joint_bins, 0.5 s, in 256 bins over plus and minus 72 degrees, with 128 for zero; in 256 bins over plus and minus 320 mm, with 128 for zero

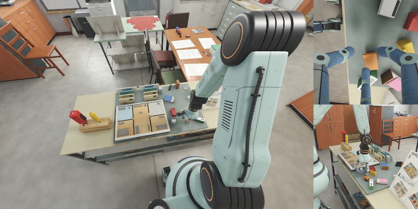R joints 12 33 131 4 15 9, 333 -72 75, -6 2 -100, 90 -43 -6, 47, tips 0 -32 147, 27 16 147, -27 16 147. Torso joints 314. Base. Camera 39 198 774, 55 -9 -83, -17 -99 0

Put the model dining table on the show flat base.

130 129 126 128 130 204 86 128 128 128 128 128 128 128 128 128 128 128 128 128
